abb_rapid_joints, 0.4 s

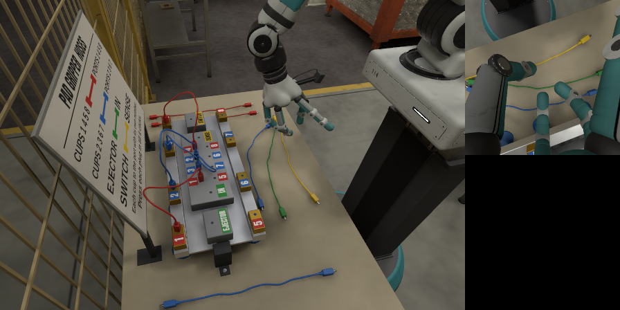R joints 10 27 123 11 53 -36, 396 -22 160, -35 22 -91, 90 34 -27, 36, tips 0 -26 146, 112 -36 130, 15 21 146, -15 21 146, -113 -37 129. Torso joints 806. Base. Camera 696 521 668, -16 -67 -73, -97 22 1
MoveAbsJ [10.3,26.7,123.3,10.9,53.2,-36.4], vmax, fine, tool0;
g_MoveTo 35.6;
Set_thumb [0.0,-26.3,146.2];
Set_index [111.8,-36.4,130.2];
Set_middle [14.7,20.6,146.3];
Set_ring [-14.8,21.1,146.4];
Set_little [-113.0,-36.9,129.0];
Set_torso [806.2];
Set_base [0.0,0.0,0.0];

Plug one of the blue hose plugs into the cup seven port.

MoveAbsJ [11.4,34.8,116.1,-8.9,58.2,-28.1], vmax, fine, tool0;
g_MoveTo 36.2;
Set_index [113.4,-37.0,128.4];
Set_middle [14.8,20.6,146.2];
Set_ring [-14.9,21.2,146.3];
Set_little [-113.5,-37.1,128.5];
Set_base [0.0,-0.1,0.0];
